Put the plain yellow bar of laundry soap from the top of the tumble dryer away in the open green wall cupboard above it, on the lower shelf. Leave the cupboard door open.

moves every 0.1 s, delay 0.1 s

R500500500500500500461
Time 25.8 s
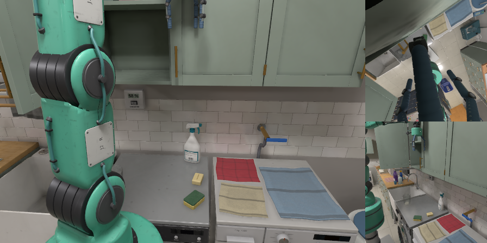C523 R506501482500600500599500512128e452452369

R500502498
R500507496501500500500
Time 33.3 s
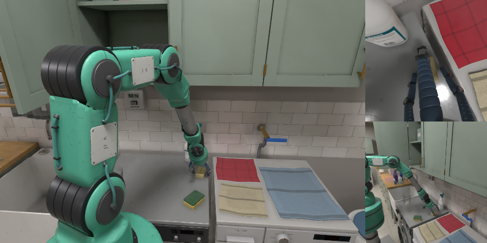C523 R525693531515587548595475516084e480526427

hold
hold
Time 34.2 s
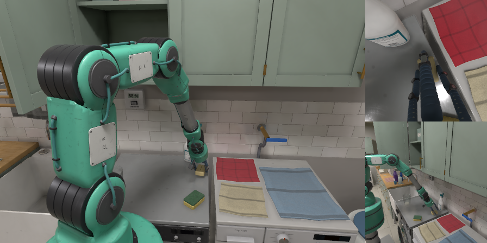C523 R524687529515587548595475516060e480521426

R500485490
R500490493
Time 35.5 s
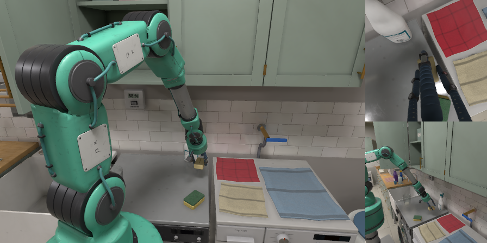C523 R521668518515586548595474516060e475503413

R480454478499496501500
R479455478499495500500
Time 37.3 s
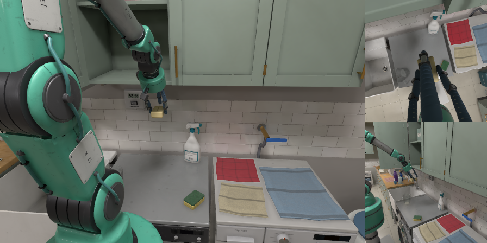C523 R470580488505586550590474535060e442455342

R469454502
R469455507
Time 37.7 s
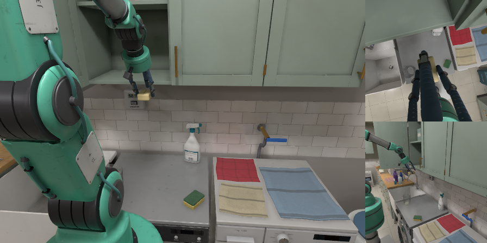C523 R457561489505586550590474535060e443455332

R474461527
R480470533
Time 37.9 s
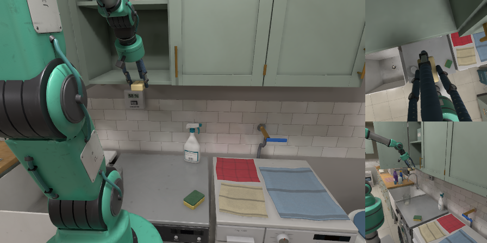C523 R451551493505587550590475535060e444455333

R487478535
R494487532
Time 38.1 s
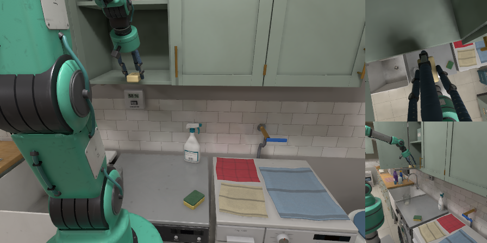C523 R447544500505587549590475536060e445454338

R498493527
R499496518
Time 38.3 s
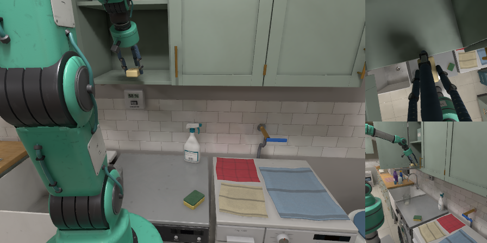C523 R445541507504587549590475536060e445453345

R500498511e500494511
hold
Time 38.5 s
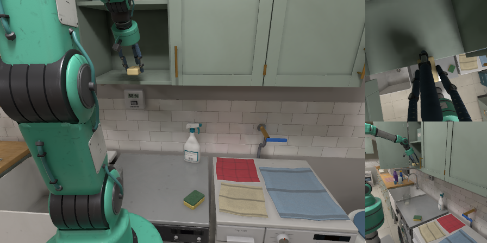C523 R445541512504587549590475536060e445453349

R500499501
hold
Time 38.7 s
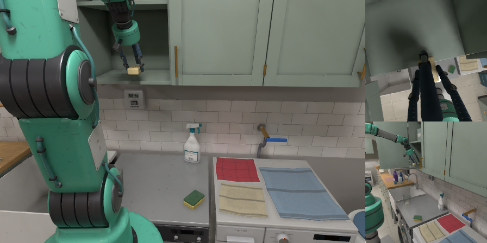C523 R445540513504587550590475536060e445452351

hold
hold
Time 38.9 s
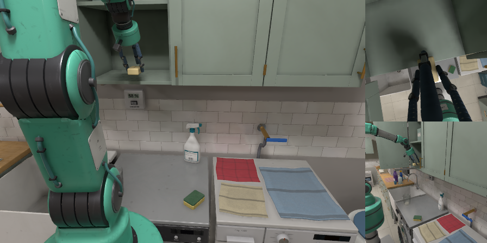C523 R445541513504587550590475536060e445452351

hold
R501500505
R501501512
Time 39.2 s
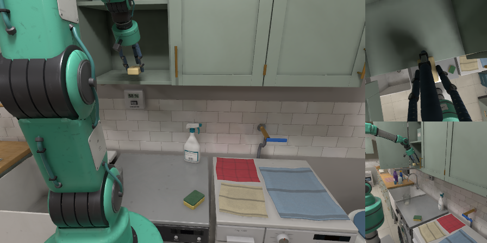C523 R445541513504586550590475536060e445452351

R501504523
R501507530
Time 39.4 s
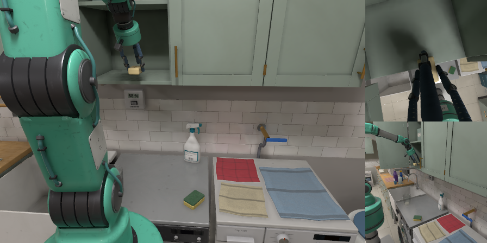C523 R446541517504587550590475536060e445452353

R501508533
R501509531
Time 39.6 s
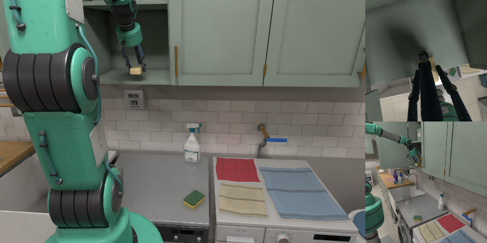C523 R446543524504587549590475536060e445452360

R501509525
R501510521
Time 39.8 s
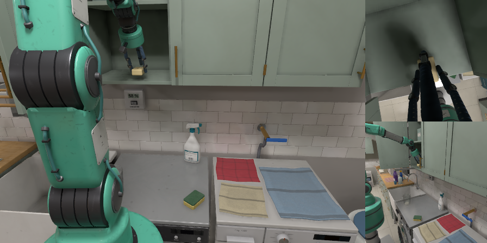C523 R446545530504587549590475536060e444452368

R501510514
R501509509
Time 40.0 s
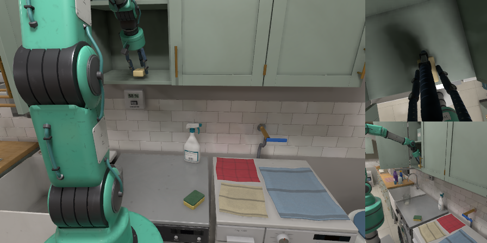C523 R447547535504587549590475536060e444453373

R501507505
R500504502
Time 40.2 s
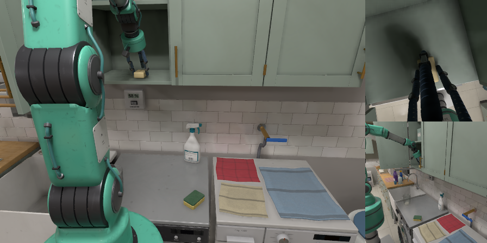C523 R447549536504587550590475536060e444454375

R500502500
hold
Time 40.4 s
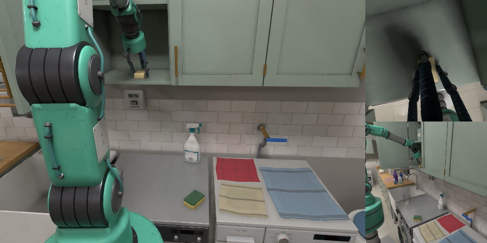C523 R447550537504587550590475536060e444454376

R500500500
hold
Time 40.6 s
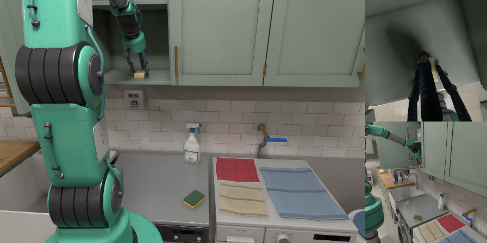C523 R447550536504586550590475536060e444454376

R500500500500500500529
hold
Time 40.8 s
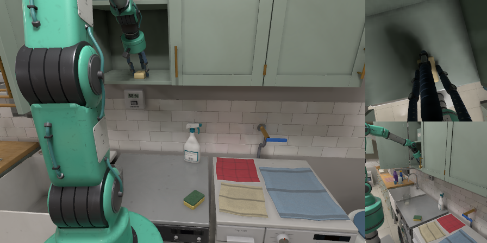C523 R447550537504587550590475536060e444454376

hold
hold
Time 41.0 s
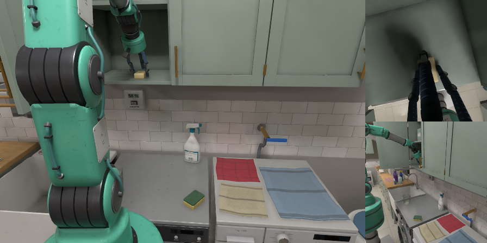C523 R447550537504587550590475536068e444454376

hold
hold
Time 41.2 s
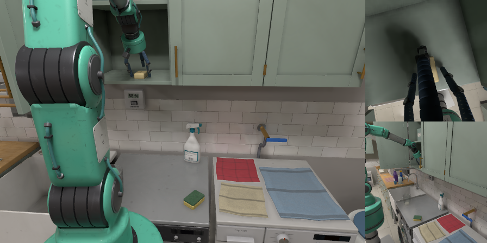C523 R447550537504587550590475536089e444454376

R500499499
R500497496
R499493491
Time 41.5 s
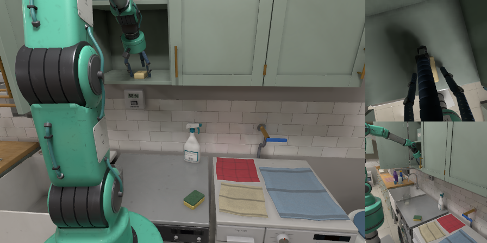C523 R447550536504587550590475536089e444454376

R498488481
R498484472
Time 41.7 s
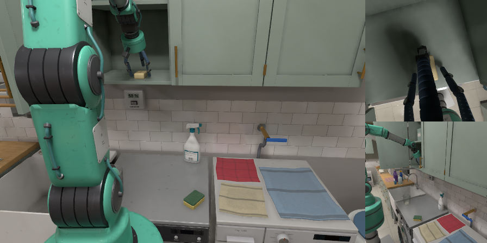C523 R447549535504586550590475536089e444453374

R498481461
R497481455
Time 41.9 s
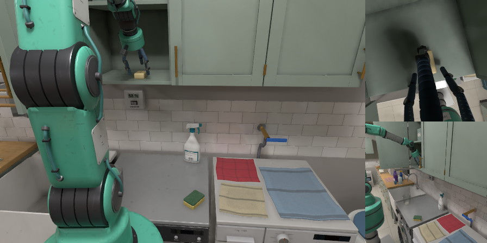C523 R446546529504586550590475536089e444453367

R497483452
R497485452
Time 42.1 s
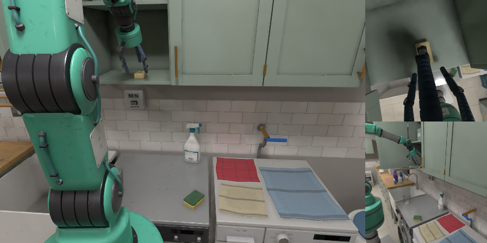C523 R445542519504586551590475535089e445452357

R497488457
R497490464
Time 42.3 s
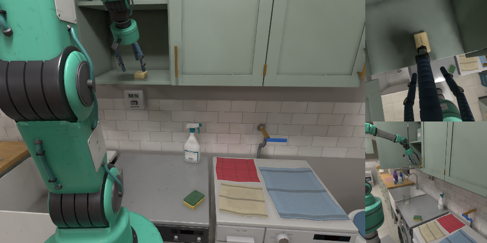C523 R444539509504586551590475535089e445452345

R499494475
R500497485
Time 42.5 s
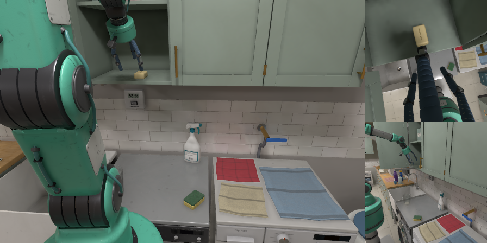C523 R443536500504586551590475535089e445453337

R500498494
hold
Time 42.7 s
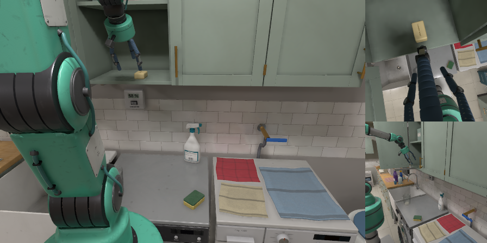C523 R443536497504586551590475536089e445453333

hold
hold
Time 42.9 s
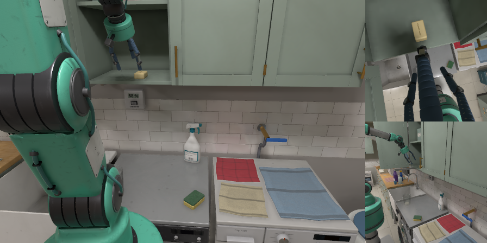C523 R443535497504586550590475536089e445453333

hold
hold
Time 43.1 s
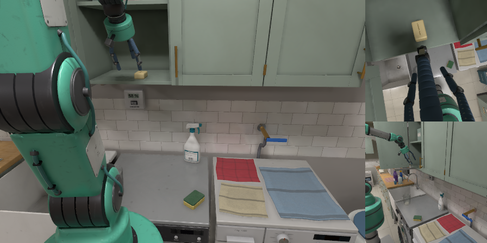C523 R443535497504586550590475536089e445453333

R500500500
hold
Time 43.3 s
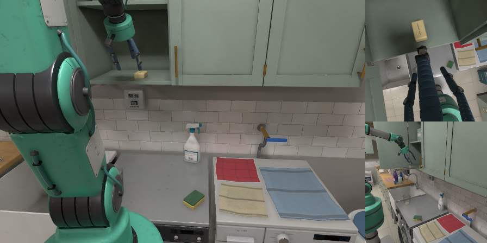C523 R443535497504586550590475536089e445453333

hold
hold
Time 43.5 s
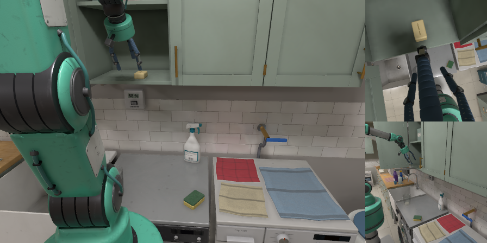C523 R443535497504586550590475536089e445453333

hold
hold
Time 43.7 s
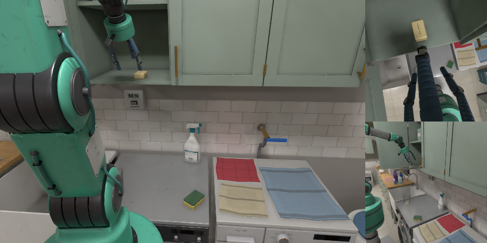C523 R443535497504586550590475536089e445453333

done
